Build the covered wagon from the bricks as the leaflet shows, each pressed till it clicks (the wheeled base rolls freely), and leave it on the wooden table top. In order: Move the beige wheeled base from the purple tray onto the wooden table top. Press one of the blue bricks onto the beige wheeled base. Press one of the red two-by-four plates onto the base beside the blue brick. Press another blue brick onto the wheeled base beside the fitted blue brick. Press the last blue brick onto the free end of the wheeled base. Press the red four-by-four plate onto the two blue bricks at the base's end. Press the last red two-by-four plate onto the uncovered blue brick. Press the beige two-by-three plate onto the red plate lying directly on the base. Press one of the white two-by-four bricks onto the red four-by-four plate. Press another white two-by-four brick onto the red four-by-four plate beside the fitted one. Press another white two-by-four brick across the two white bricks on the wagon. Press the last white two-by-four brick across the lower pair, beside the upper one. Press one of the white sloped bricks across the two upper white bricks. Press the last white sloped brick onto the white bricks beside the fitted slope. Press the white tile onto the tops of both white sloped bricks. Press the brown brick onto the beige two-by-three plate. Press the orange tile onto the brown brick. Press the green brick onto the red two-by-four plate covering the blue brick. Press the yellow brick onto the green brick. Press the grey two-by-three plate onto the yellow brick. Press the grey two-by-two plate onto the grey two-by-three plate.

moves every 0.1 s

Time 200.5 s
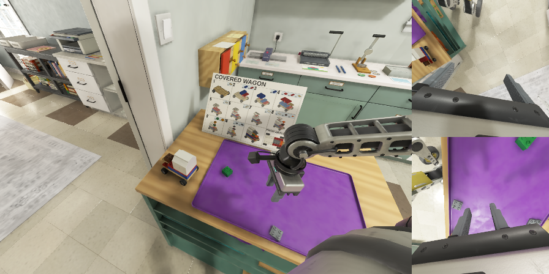C543 R552615310499600501500499600041e615534284 L399537273500600500408500461110e375506210 E476542

R547508471499492500500e523501433
R547508470499492499500e517500431
R545508469500491499500
R545509467500491500500
R544509466500491500500
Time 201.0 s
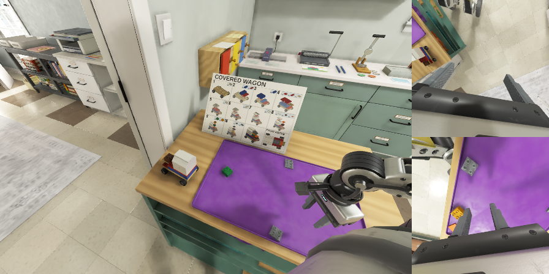C543 R577620293499600500484500599041e622531248 L399537273500600500408500461110e375506210 E476542

R544508466500491499500e493477448
R542509465500491499500e490473463
R541511465499491500500e492462484
R538512466499491500500e494459504
R529513474500492500500e497473514
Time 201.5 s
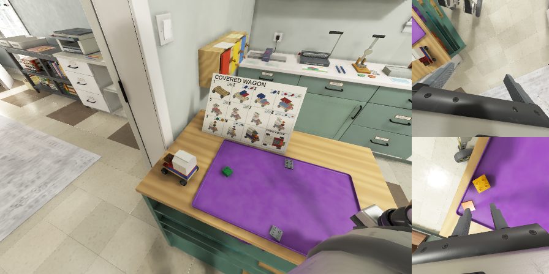C543 R599625274500600500468500595041e618514233 L399537273500600500408500461110e375506210 E476542

R519513483500494500500e500489511
R510508491500497500500e500499505
hold
hold
hold
hold
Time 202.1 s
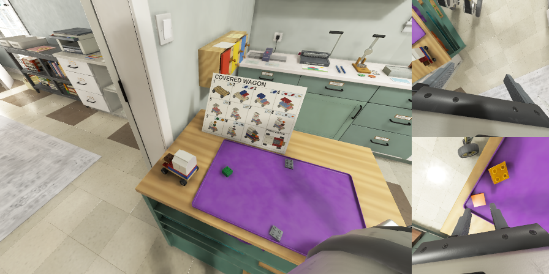C543 R604629269500600500463500593041e617511236 L399537273500600500408500461110e375506210 E476542

hold
R499501501
hold
hold
hold
R500505498500500500495
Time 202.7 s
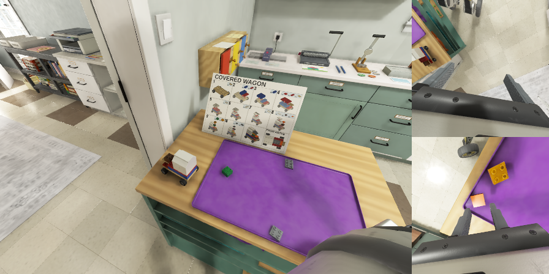C543 R604629269500600500463500593041e618511236 L399537273500600500408500461110e375506210 E476542

R500511497
R501519498500501500500
R501522499
R500516500
R500507500
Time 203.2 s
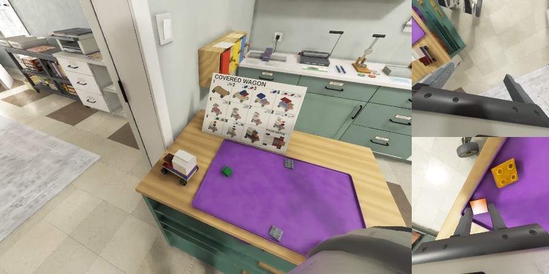C543 R604638268499600500464500593036e620519239 L399537273500600500408500461110e375506210 E476542

hold
hold
R500500500500500500464
hold
hold
hold
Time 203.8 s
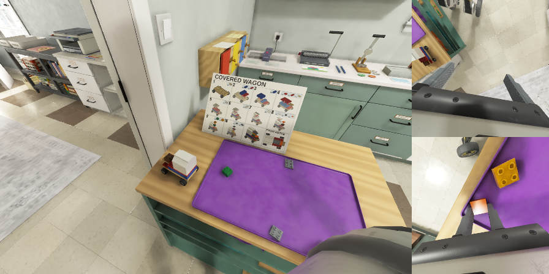C543 R604638268500600500464500593030e620519239 L399537273500600500408500461110e375506210 E476542

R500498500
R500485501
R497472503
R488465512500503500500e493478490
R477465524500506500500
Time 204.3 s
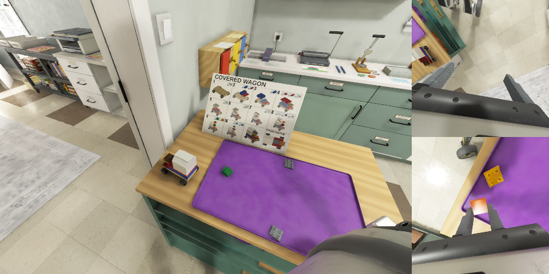C543 R602628271500600500465500594030e618512236 L399537273500600500408500461110e375506210 E476542

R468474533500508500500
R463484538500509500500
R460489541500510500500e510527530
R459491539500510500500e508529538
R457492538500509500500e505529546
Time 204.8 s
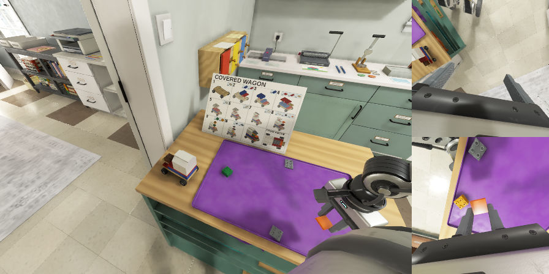C543 R583618290500600500481500598031e621520248 L399537273500600500408500461110e375506210 E476542

R456493536500509500500
R455493535501509500500
R454493533501509500500
R453493531500510500500
R452493529500510500500
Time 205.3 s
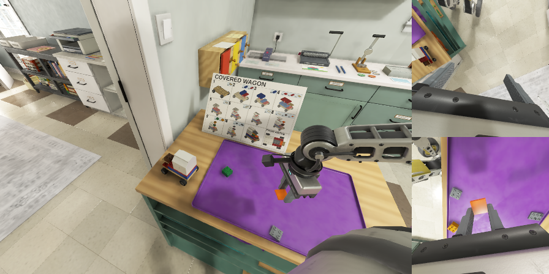C543 R559614309500600500498500600030e617532278 L399537273500600500408500461110e375506210 E476542

R451493528500509501500
R450493527500509501500
R449492526500509500500
R449492525501509500500e458503545
R449492524501509500500e456501540
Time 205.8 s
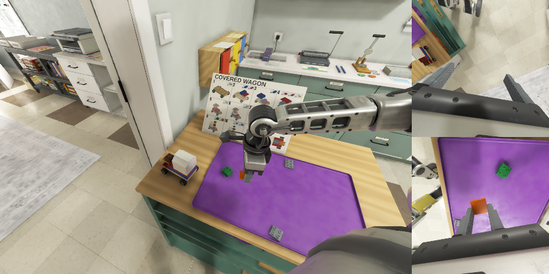C543 R529610325500600500517500599030e599537305 L399537273500600500408500461110e375506210 E476542

R449491524501509501500
R449491523500509500500
R449491524500509500500
R448491523500509500500
R449491523500509501500
